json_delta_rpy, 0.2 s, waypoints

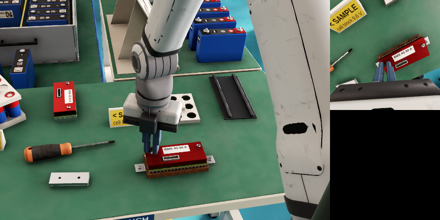R 481 189 56, 1 0 -100, -25 -97 0, 8. Camera -110 209 630, 78 -6 -62, -4 -100 5

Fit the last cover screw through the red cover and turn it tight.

{"arm": {"position": {"x": -1.2, "y": 0.5, "z": -4.5}, "rotation": {"roll": 0.2, "pitch": 0.0, "yaw": -0.5}, "grip": 0.00}}
